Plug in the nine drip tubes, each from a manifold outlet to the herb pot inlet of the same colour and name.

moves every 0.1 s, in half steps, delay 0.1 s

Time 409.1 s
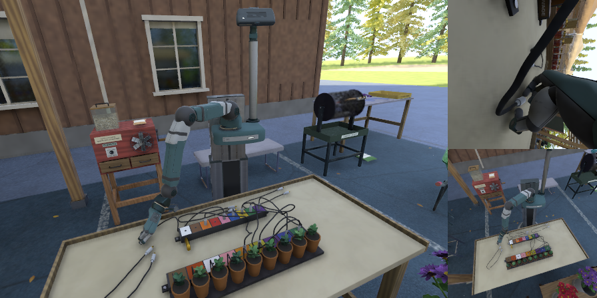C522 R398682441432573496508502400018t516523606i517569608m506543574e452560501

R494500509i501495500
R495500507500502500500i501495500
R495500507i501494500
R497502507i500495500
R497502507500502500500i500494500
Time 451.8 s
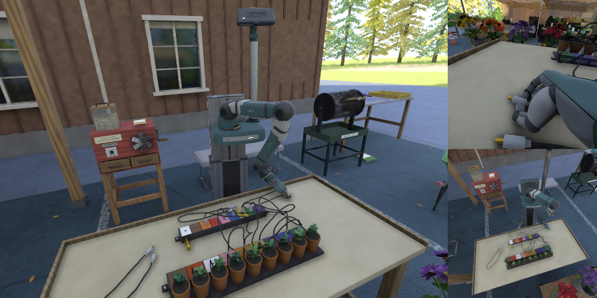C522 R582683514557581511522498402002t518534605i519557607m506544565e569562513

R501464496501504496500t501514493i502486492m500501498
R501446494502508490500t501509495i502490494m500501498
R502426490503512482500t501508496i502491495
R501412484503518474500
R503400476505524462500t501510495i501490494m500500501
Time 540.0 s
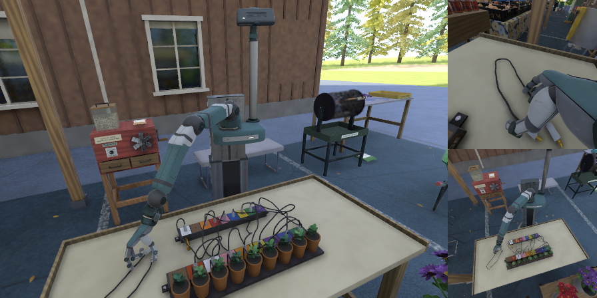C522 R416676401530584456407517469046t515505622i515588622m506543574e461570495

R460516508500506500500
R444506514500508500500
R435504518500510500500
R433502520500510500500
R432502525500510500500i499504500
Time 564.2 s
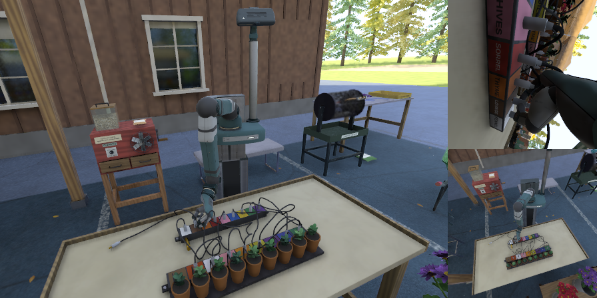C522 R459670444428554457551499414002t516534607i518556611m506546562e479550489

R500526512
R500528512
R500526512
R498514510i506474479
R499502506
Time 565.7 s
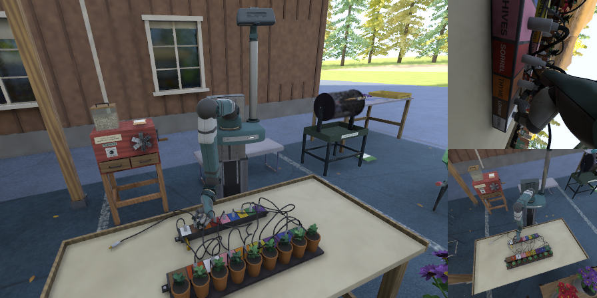C522 R459671444428555457551500414002t515535607i518557611m506545563e479550489

R535448527500494502500t498485499i498519497
R541422528500492502500t499485501i498519499m500500503
R528402522i499507499m500500504
R504396511502500498500i500501500
R466408497502508498500
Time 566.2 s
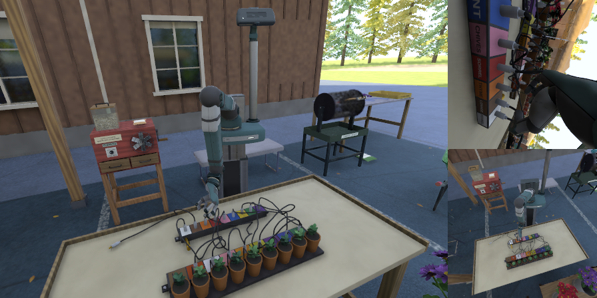C522 R466656450430554454555500416027t516519606i516578607m506544571e484535492

R433428487502514498500i500498501
R405458477505520497500i500499500
R385480472505522497500i500499500
R375492470505522497500
R373498471505522497500
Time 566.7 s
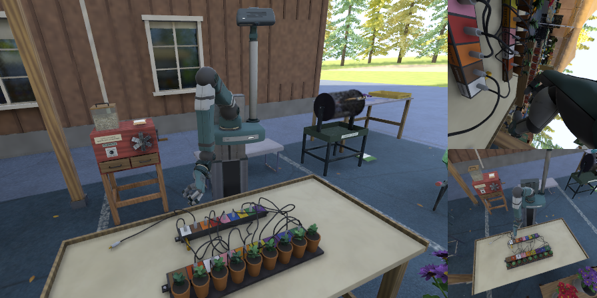C522 R448640447426557465544502410027t516518607i516576608m506543574e478519504

R373500471505522495500
R375498472505520495500
R373498471505518495500
R373500471505518497500
R377504472505516497500
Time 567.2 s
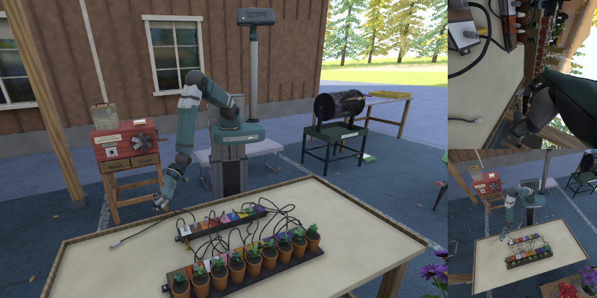C522 R416640439423562482526505404027t516518607i516576608m506543574e466523507

R383514473503514494500
R397538476503512496500
R410564479503510496500
R424588481503508496500
R434602485500508498500
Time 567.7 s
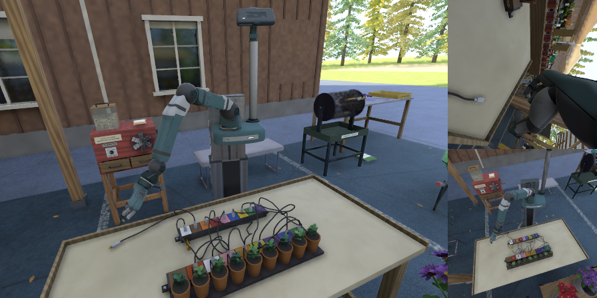C522 R387647433424565494514508401027t516518607i516576608m506543574e454538506

R444606485500506498500
R450598486500504498500
R463576489500504500500
R477550493500502500500
R491526496
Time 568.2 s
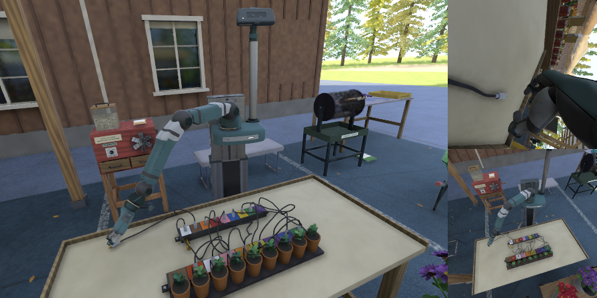C522 R372671430426567499509509401027t516518607i516576608m506543574e447567505

hold
hold
hold
hold
hold
R505506505512488511500t501505500i501495500
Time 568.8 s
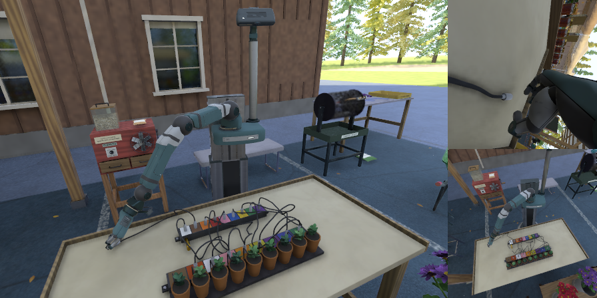C522 R370674430426567500508509401027t516518607i516576608m506543574e447572505

R508512510523478519500
R508514510523478517500i501495500
R507516507516484511500i500497500
R504522503509492506500t500501500
R500524502t500498500i499500500
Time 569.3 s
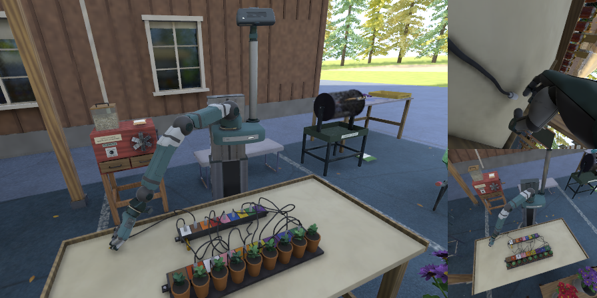C522 R372676431419558498520524405020t517523607i517570608m506543574e447572505

R495516505496504499500t500500499i501497499
R492510511491510494500t500502500i500499500
R485504515487514491500t500502499i500498499
R480504521486518489500t500504499i500497499m500500497
R477504524484520489500t500501500i500501500m500500501
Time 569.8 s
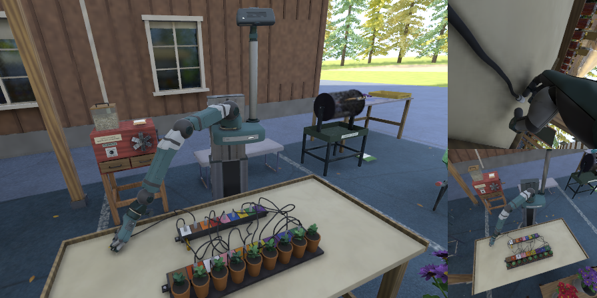C522 R370680433420560499516520403017t517524606i517568607m506543574e446576506

R479502522482520490500i500502501m500500501
R484502519485516491500
R487502516489512494500
R492502509494506497500
hold
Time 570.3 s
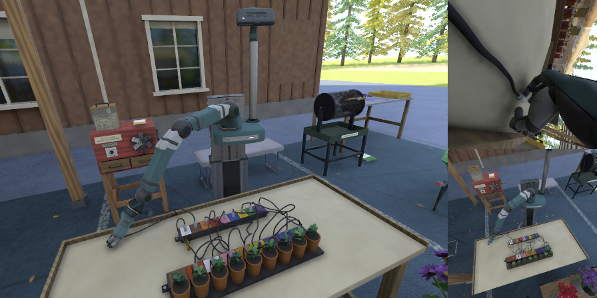C522 R365681439426567503502507400017t517525606i517569608m506543574e444577508

hold
R506500499496502497500
R513502498494504497500
R511500498496502497500
hold
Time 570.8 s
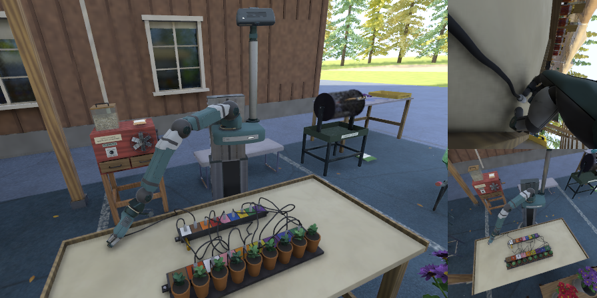C522 R366682439427568503500504400017t517525606i517569608m506543574e444576508

hold
hold
Rt501507500i501493500
R500502500t501506500i500499500
Rt500503499i500497499m500500498
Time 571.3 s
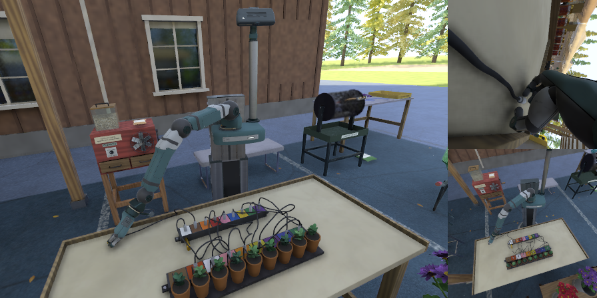C522 R367682439427569502500503400015t517526606i517568608m506543574e444576508

Rt500507500i500495500m499500500
Ri500495500m500500501
Rt500504500i500496500m500500501
Rt500496499i500499499
Rt500497499i500498499m500500498
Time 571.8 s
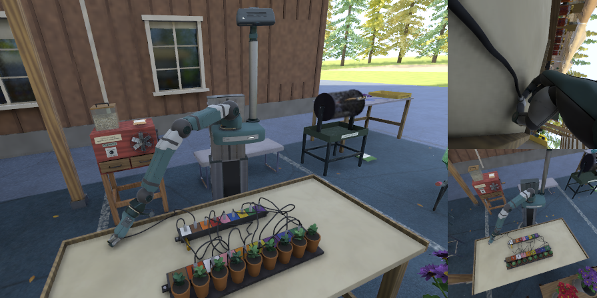C522 R367682439427569502500503400004t517534607i518563608m506543574e444576508

Rt500497499m500500497
Rt500501499i500497499m500500497
Rm500500497
R500502500m500500497
Rt500502500i500498500m500500497
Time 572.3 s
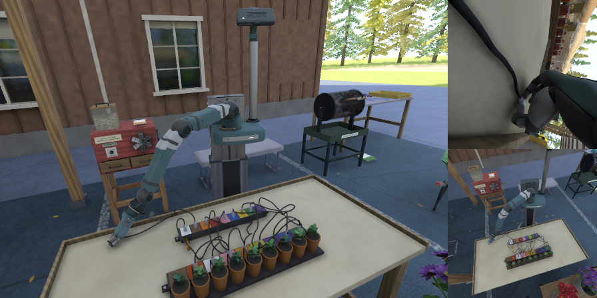C522 R367682439427569502500503400005t517532605i518560607m506543571e444576508

Rm500500497
Rm500501498
Rt501502500i501497499
hold
Rt501504499i501495498
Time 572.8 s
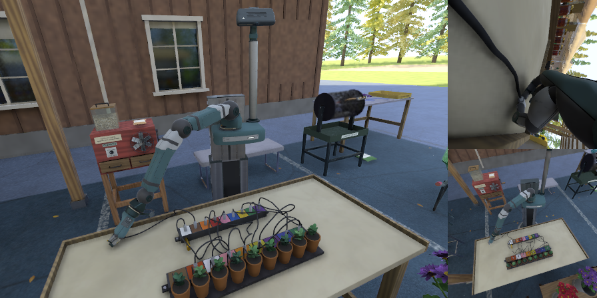C522 R367682439427569502500503400004t517533606i518560607m506544567e444577508

Rt501509496i501491495
Rt502514493i502486492m500500499
Rt502517491i503485491m500500498
R502498500t503518490i503483489m500500497
R506490503498502498500t503520488i500482488
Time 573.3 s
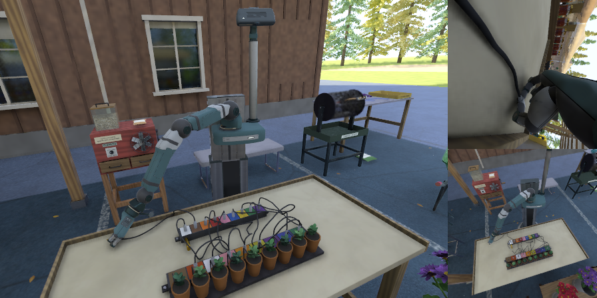C522 R367681439427568502500503400002t518534606i522558607m506544566e444576508

R506468499493506495500i503481487m500501498
R515442497483514484500t503519488i504483489
R527426495474522475500t502515491i503486492m500501498
R534420494466530467500t501511493i502490494m500501498
R540424495461534462500
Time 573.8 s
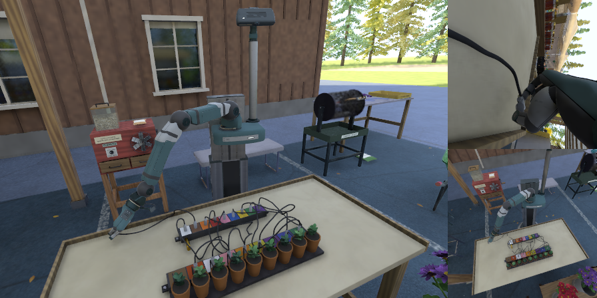C522 R371672438435576501490492401003t518534607i518558607m506545563e444564507

R542424494457536459500t501514492i502488493
R544426492457536457500t502516490i503486491m500499501
R547428487458536455500t502518489i504484490
R552430484458534455500t502520487i504483488
R555434480458534455500t502519488i504483489
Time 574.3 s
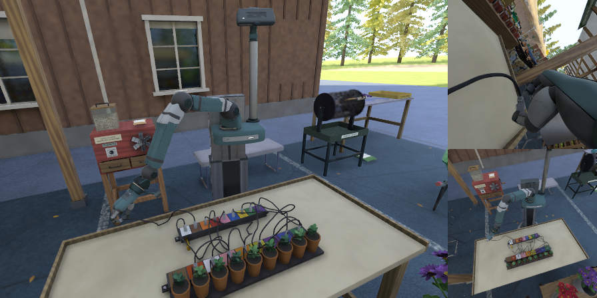C522 R383653435464592485453468418003t518534607i518558607m506545562e449543509

R557438479458532455500t501517489i503485490
R558438477458532453500t501513492i502489493m500501499
R560438475460530454500t501509494i502492495
R563444471462528454500
R570450463464524454500i502492496
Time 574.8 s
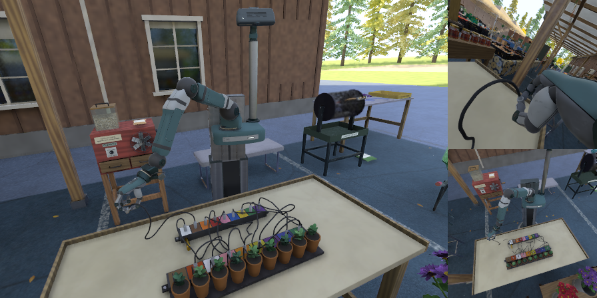C522 R399636429493590456420469449003t518534606i518558607m506546562e457528510

R577458452466520457500
R583468441469514459500
R586482435474510464500t501510494i501491495m500499501
R587494431478506467500t501509495i501492495
R583520431486498477500t501510494i501491495
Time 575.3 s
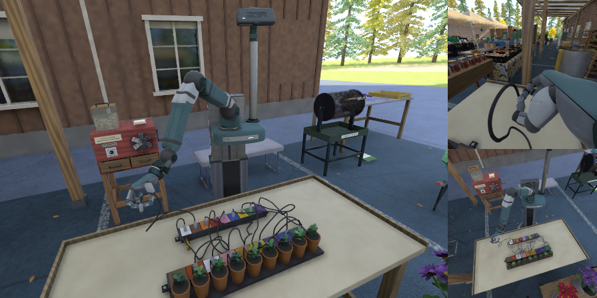C522 R420625415515571432405491470003t518534606i519558607m506546562e466523507

R576546433492492486500
R567566438497490495500t501512493i501489494
R561580447498488498500t501510494i501491495
R552594461500490500500t501512493i501489494
R544602472500492500500t501515491i502487492
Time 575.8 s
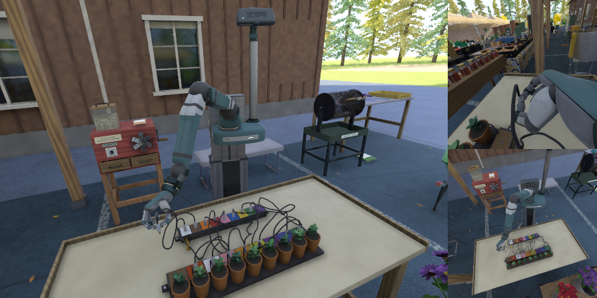C522 R439638399527564428406500465003t518534606i519558608m506545562e472535496

R538598475500492500500t502517490i503485491
R535590468500492502500t502519488i503483489
R532572459500492502500t503520488i501481487
R529554455500494500500t504522487i504479486
R521534463498496500500
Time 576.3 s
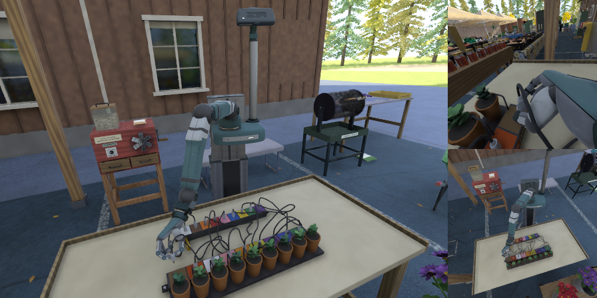C522 R449662390532565431409500458003t517534606i519559608m506545562e475558489

R514520478t504522486i505479485
R506508491500498500500t503520487i504481487
Rt503517490i504484490m500501499
Rt502513493i503488493m500501498
Rt502511494i502489494m500500499
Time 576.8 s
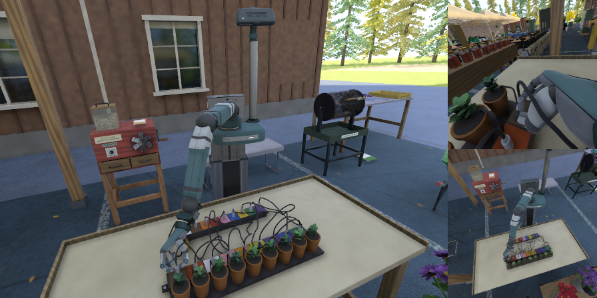C522 R453667384534564431410500456003t517534607i518558608m506545562e477566487

R498500500
R496504499m500500501
R494508499
R496508499500500500500
R498506500
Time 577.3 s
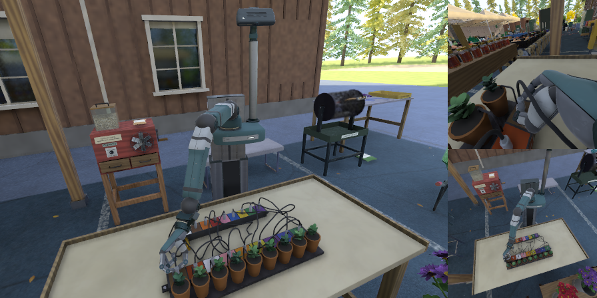C522 R452667384534564431410500456003t517534607i518558609m506546562e477567487

R498506500
R500508500
R502508502
R503508505
R501508504t501513493i503488492
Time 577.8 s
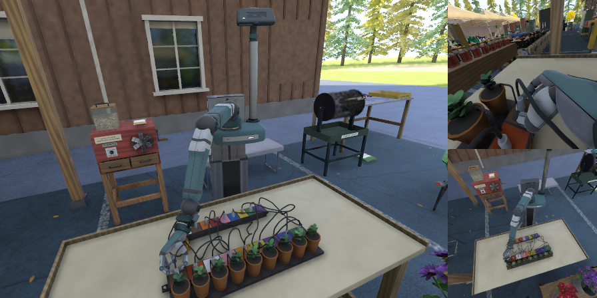C522 R452669384533564431410500456003t518534607i518558609m506546562e477569487

R500508502t501515492i503486491
R500508500t501517490i502484489
Rt502519488i500483488
Rt503522486i502481486
Ri503480485
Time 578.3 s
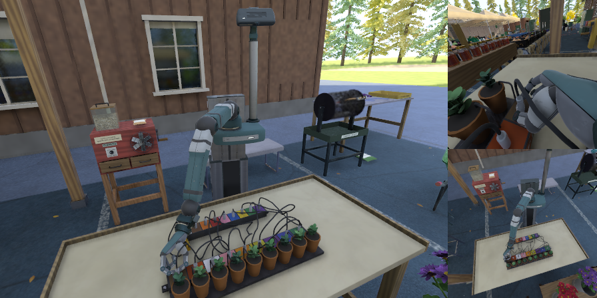C522 R452670385533564431410500456003t517534607i520558608m506546562e477570487

Rt503517490i502485490
Rt501505497i501495498
Rt500499499i501501500
Rt500496499i501504500
Rt499494500i500507500m500500501
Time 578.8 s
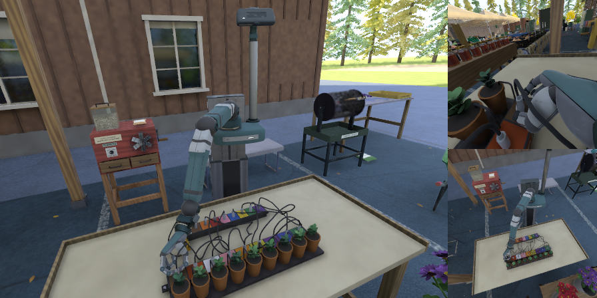C522 R452670385533564431410500456003t518534607i520558608m506546562e477570487

Rt499492502i498509500m500499505
Rt500497500i498505500m500498507
Rm500499506
Ri499500500m500500506
R500498498m500500505
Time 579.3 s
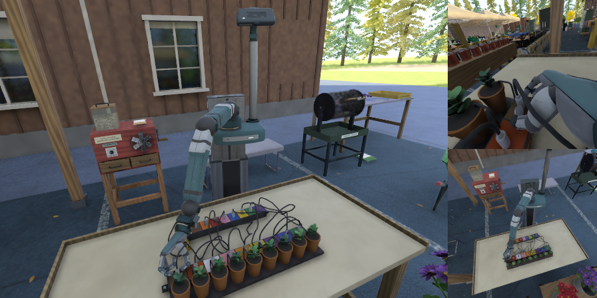C522 R452670385533564431410500456013t517527607i518566608m506544568e477570487

R500496498m500499504
R500494498
R500496498m500500501
R500498498m500500501
hold
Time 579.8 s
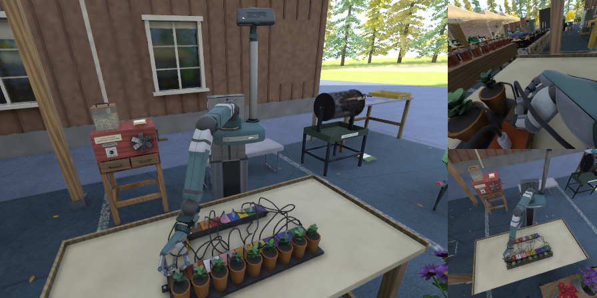C522 R452670384534564431410500456012t517528606i517566608m506543573e477570487

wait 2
R502500498502498500500
R505500497506498503500
R503500496
hold
R500500500500500500500
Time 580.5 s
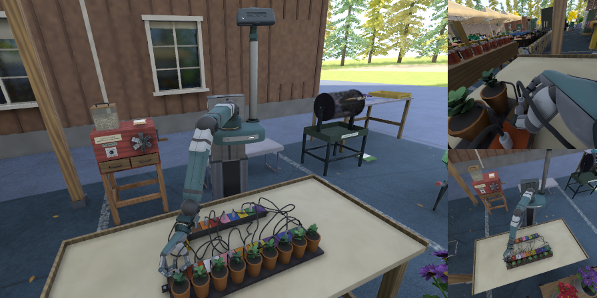C522 R453670384534566433411500455012t517528606i517566608m506543574e477569487

hold
Rt500505500i500495500
hold
Ri500495500
Ri501495500
Ri501495500
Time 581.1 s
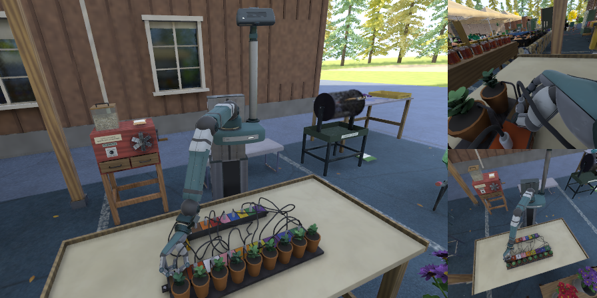C522 R453670384534566433411500455006t517532606i518562608m506543574e477569487

Rt500501500i501495500
Rt501501499i501496498
Rt502510494i502490493m500500497
Rt502518489i503483488
Rt503520488i504482487m500500497
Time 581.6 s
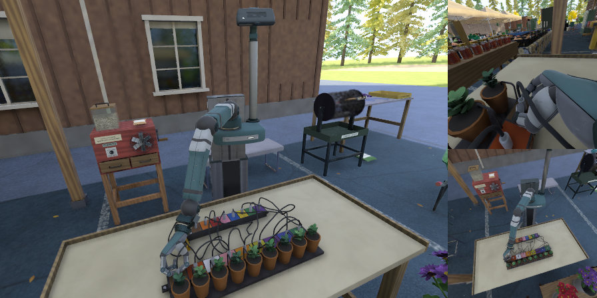C522 R453670384534566433411500455003t518533606i519558608m506543574e477570487

Rt503521488i504479486m500500497
Rt503520489i504480487m500500497
Rt502516491i504483489m500500497
Rt502512494i503487492m500500497
Rm500500497
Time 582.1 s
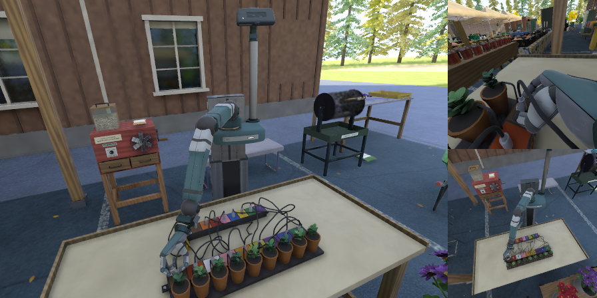C522 R453670383534566433411500455002t518534606i518558609m507543568e477570487

Rt501514492i503485490m500500497
Rt502516491i504483489m500500497
R500502500498500500500t502519488i504481486
R498502502491504496500t502516491i503484489m500501498
R497504504483508491500t501511494i502487492m500501498
R496504501487506491500t502513494i503486491
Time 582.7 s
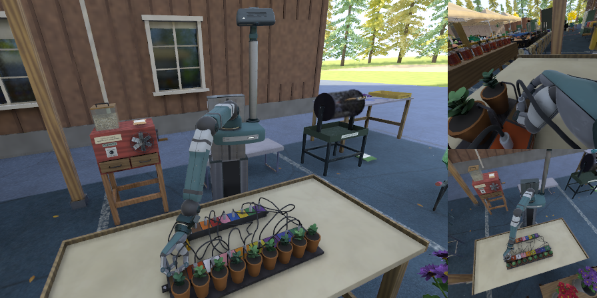C522 R453670384534564431410499456002t518534606i519558609m507544564e477570487

R498502500494502497500t502515492i502485489m500501499
Rt502517490i500484488
Rt503519489i504481487
Rt503521487i505480485
R500506502
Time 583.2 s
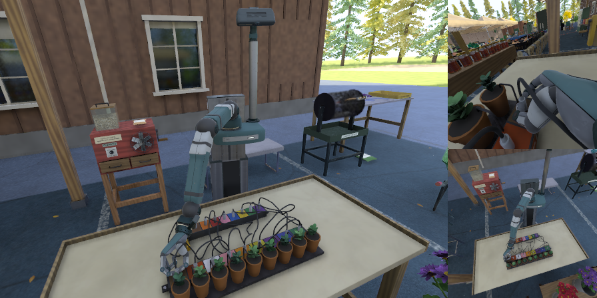C522 R452670383534559426409500458002t518534606i518557608m507545562e477572487

R501512504
R501516504
R503520505
R503526507t502519489
R504530509
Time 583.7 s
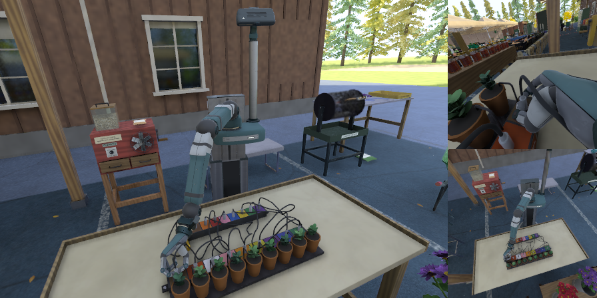C522 R452671383533558426409499458001t519536605i518557608m507545562e477574487

R502532509t501518491
R502526509t501519490
R500516508
R498504508
R499500506
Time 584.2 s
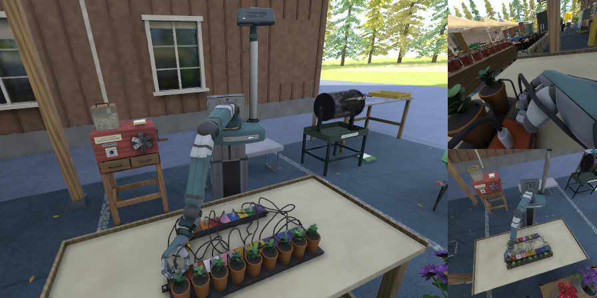C522 R453673383533559426409499458000t520536604i519557608m507545562e477576487

hold
hold
R499502506t501517491i504481487
R498500508t500508496i502491495
R490496520500504498500t500499500i499500500
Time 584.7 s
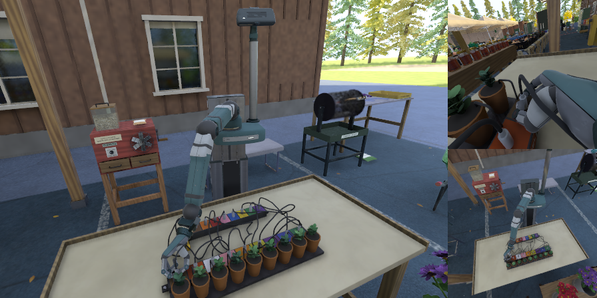C522 R453672383534559427409499458000t520536605i519557608m507545562e477574487

R477492534500506498500t500497501i499502500
R449482543500510500500t500496500i499504499
R424470534498512500500t498489501i498513499m500499504
R406460512500514500500t498491501i499511499m500499506
R399450497502514500500t498494501m500500507
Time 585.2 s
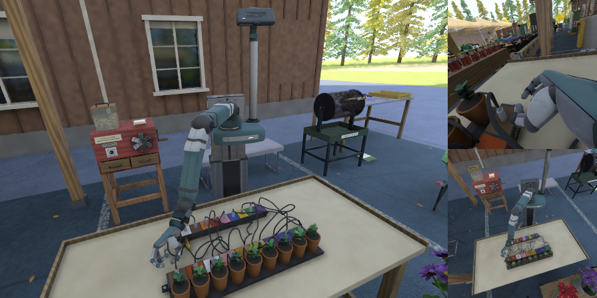C522 R440668391528559424406500465013t519528606i517565608m507544564e472568489

R410442491509506506500t499498500m500500506
R432440495520498512500t499499500m500500506
R460444498535484521500
R481454502544474525500
R493460505548468526500m500500501
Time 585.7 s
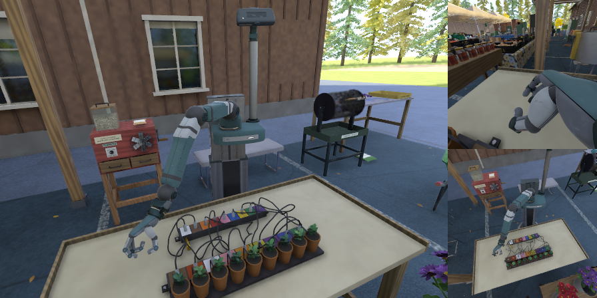C522 R423654390523574437408496462019t517524606i517570607m507544573e466559493

R497464504544466523500
R501474504535472517500
R502484502524480511500
hold
R500498500504498501500
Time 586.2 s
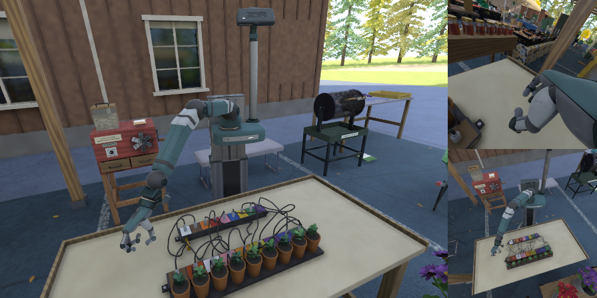C522 R422648392521592468420497440019t517524606i517570607m507544574e466552494

hold
R500498500500500500500
R502498500t499495500i499506500
R506490509505494505500t498487508i498516512
R510478520510484510500t498484515i498517517
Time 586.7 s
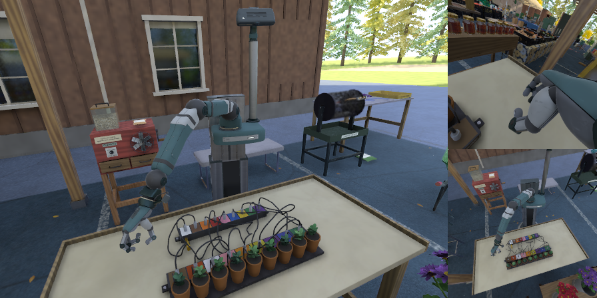C522 R423648392521593469420498440022t517521607i517573608m506544574e466552494

R519458536517472520500t501484516
R529446550522462525500t501491510
R539446561523454531500t501495504i500503502
R544456566520450534500t500499501i500502501
R550472567515450538500
